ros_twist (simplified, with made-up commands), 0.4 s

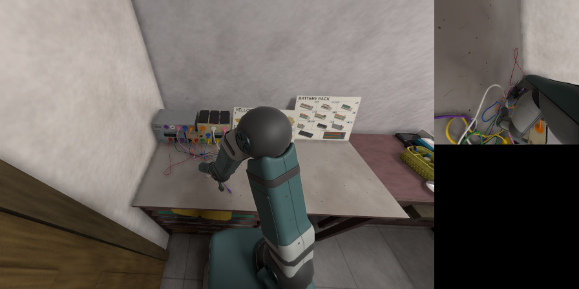R 483 234 69, 66 -23 -72, 20 97 -13, 4, tips 18 33 107, 18 60 108, 7 45 62. Base. Camera 19 176 757, 68 3 -74, 4 -100 0

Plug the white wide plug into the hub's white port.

twist: {linear: {x: -0.042, y: 0.195, z: 0.003}, angular: {x: 0.00, y: 0.00, z: 0.36}}
gripper: {position: 0.000}
thumb: {thumb_x: 0.000, thumb_y: 0.000, thumb_z: 0.000}
index: {index_x: 0.000, index_y: 0.000, index_z: 0.000}
middle: {middle_x: 0.000, middle_y: 0.000, middle_z: 0.000}
cmd_vel: {linear: {x: 0.000, y: 0.000}, angular: {z: 0.000}}
